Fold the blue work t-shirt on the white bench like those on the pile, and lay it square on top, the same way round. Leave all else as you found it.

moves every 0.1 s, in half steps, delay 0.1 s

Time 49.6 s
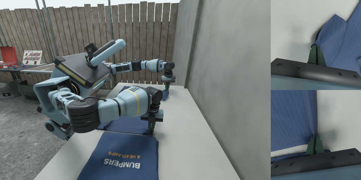C523 R523617378500600500599500484004e459560336 L569607498500600500400500500003e502558536

R496488500 L474456506500506500500
R496488500 L471458507500506500500e487470527
R496488500e497488501 L469460506500504500500e483472530
R496488500 L467462506499504502500
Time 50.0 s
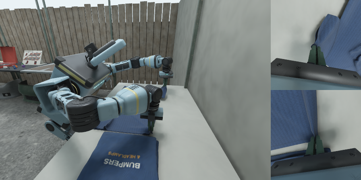C523 R522614378500600500599500484004e458559335 L565598499500600500400500503003e500553541

R496490500 L464464507499504502500
R495490502 L464468507500504500500
R495492502 L464472507500504500500
R495492502 L465476505500504500500
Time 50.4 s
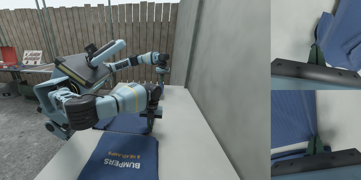C523 R521612378501600500599499484004e457557335 L556590501501600500400501506003e496549549

R496494500 L467482506502504501500
R496494500 L468486507501504503500
R496496500 L469488506499504502500
R496496503 L472492505
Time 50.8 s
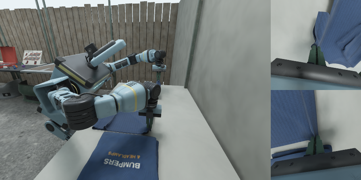C523 R520611378500600500599500484004e457557334 L549586502500600500400500509003e494548553

R496498503 L477494503500502500500
R497498501 L482496504
L490498501
L497498501
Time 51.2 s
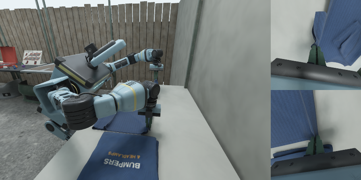C523 R519610379500600500599499484004e457557334 L544585503500600500401500510003e492548557

hold
L500500500500502500500
hold
hold
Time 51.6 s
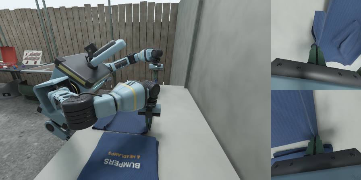C523 R519610379500600500599500484004e457557334 L544584503500600500401500511003e492548557

B499500500
B491500500
B477500500
R495496502500500500500 B462500500
B454500500
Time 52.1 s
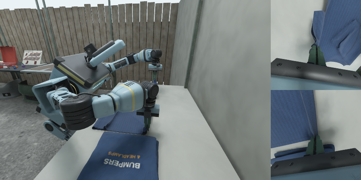C523 R513610380500600500599500484004e448557336 L538585504499600500401499511003e483548559

R496498500 B454500501
B463500501
B478500500
hold
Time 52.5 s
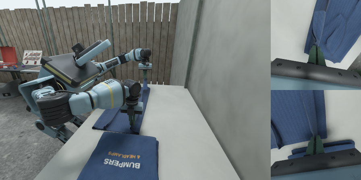C523 R494610383500600500599499484004e432557339 L519584507501600500401501511003e467548562

hold
hold
hold
hold
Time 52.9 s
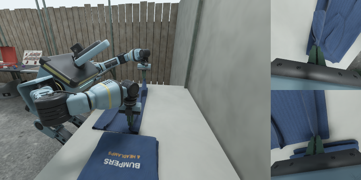C523 R494610383500600500599500484004e432557339 L519585507500600500401500511003e467548561

hold
hold
hold
hold
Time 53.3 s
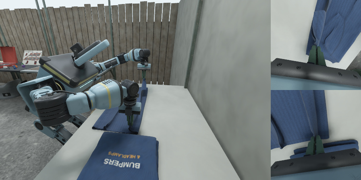C523 R494610383500600500599500484004e432557339 L519585507500600500401500511003e467548561

hold
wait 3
L492502502500502500500
L485504503
R497502501 L479508504500502500500
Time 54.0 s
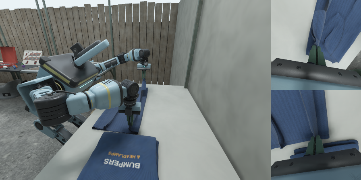C523 R494610383500600500599500484004e432557339 L518585507500600500401500512003e466548563

R497504501 L475510504500504500500
R497504501 L472512505500506500500
R497504501 L468514507499506502500
R496504500 L467518506499506502500
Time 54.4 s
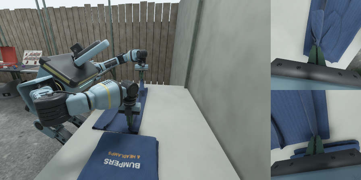C523 R494611383500600500599500484004e432557338 L512587508500600500401500515003e464550568

R497504498 L467522506500506500500
R498506499 L467526506502506501500
R497506501 L467528506502508501500
R496506500 L467532506500508500500e485510523
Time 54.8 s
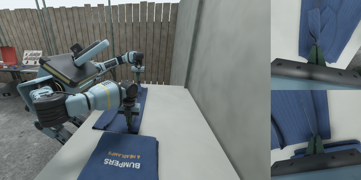C523 R493612383500600500599500484004e431558338 L505592510500600500402500520003e461553573

R496508500 L468534507499508502500e484512525
R495508502 L471534507499508502500e485512522
R497508501 L474536506500508500500
R497508501 L477536503500508500500
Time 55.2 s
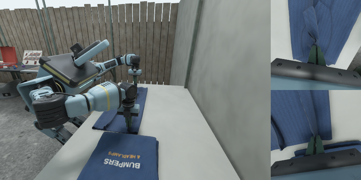C523 R492613383500600500599500484004e431558337 L498600511500600500403500526003e458556577

R497508501 L479534504500506500500
R497508501 L482534504500506500500
R497508501 L485532503500506500500
R497506501 L487530502500506500500
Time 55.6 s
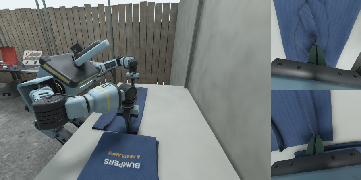C523 R491615383500600500599500484004e431559337 L494608512500600500405500531003e457559580

R498506499 L490528501500506500500
R498504499 L492524502500506500500
R500504500 L495520502500506500500
R500504500 L496516500
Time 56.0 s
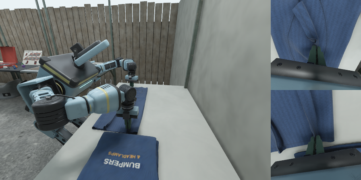C523 R491616383500600500599500484004e431560337 L492613512500600500406500535003e456562581

R500504500 L497514501500502500500
hold
hold
hold
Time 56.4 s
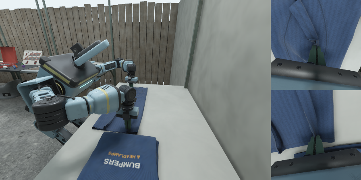C523 R491617383500600500599500484004e431560337 L491616512500600500407500536003e456563581

L500500500
R500500500500500500510 L500500500500500500510
R500500500500500500508
hold
hold
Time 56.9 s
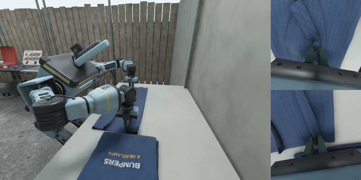C523 R491617383500600500599500484012e431560337 L491616512500600500407500536013e456563581

hold
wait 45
R500500500500500500520 L500498500500500500520
hold
R500502500
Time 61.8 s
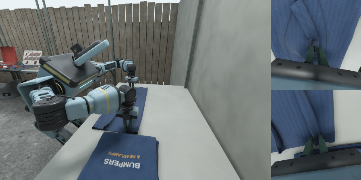C523 R491617383500600500599500484025e431560337 L491615512500600500407500536020e456563581

hold
R500500500500500500513 L500500500500500500512
hold
R500500500 L500498500
